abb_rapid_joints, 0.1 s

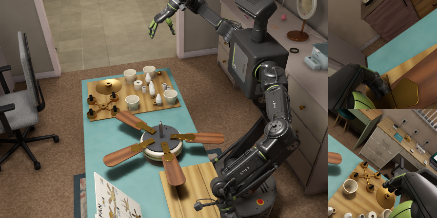R joints 119 65 -78 115 -91 96 -130, 406 -273 433, 0 0 -100, 100 0 0, 96, tips 15 -12 123, 21 106 124, 4 106 125, -13 107 122, -28 104 102. L joints 81 71 -116 62 64 -69 106, 373 688 34, -7 -1 -100, 18 -98 0, 23, tips 15 -25 124, 25 -63 125, 8 -64 125, -10 -41 58, -20 -38 54. Torso joints 459. Base. Camera 722 1291 1220, -15 -76 -63, -98 22 -4
T_ROB_R: MoveAbsJ [119.4,64.7,-78.0,114.8,-90.6,96.4,-130.3], vmax, fine, tool0;
T_ROB_R: g_MoveTo 96.0;
T_ROB_R: Set_thumb [14.9,-12.0,123.1];
T_ROB_R: Set_index [21.1,105.6,124.2];
T_ROB_R: Set_middle [3.9,106.3,125.3];
T_ROB_R: Set_ring [-12.6,106.7,121.6];
T_ROB_R: Set_little [-28.2,104.4,102.2];
T_ROB_L: MoveAbsJ [81.5,71.1,-115.7,62.5,63.9,-68.5,105.6], vmax, fine, tool0;
T_ROB_L: g_MoveTo 23.3;
T_ROB_L: Set_thumb [15.2,-25.4,123.8];
T_ROB_L: Set_index [25.5,-63.5,125.0];
T_ROB_L: Set_middle [7.8,-64.1,124.8];
T_ROB_L: Set_ring [-9.6,-40.8,57.6];
T_ROB_L: Set_little [-20.3,-38.1,54.1];
Set_torso [459.2];
Set_base [0.0,0.0,0.0];

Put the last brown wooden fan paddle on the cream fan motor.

T_ROB_R: MoveAbsJ [119.4,64.8,-77.9,114.9,-90.6,96.4,-130.2], vmax, fine, tool0;
T_ROB_L: MoveAbsJ [84.2,73.0,-114.6,64.9,62.6,-71.5,104.3], vmax, fine, tool0;
T_ROB_L: g_MoveTo 8.5;
T_ROB_L: Set_thumb [20.4,-67.9,103.6];
T_ROB_L: Set_index [20.6,-42.1,116.9];
T_ROB_L: Set_middle [4.9,-43.9,115.5];
T_ROB_L: Set_ring [-9.8,-41.0,57.0];
T_ROB_L: Set_little [-20.0,-38.1,54.8];
Set_base [-0.1,0.0,0.0];
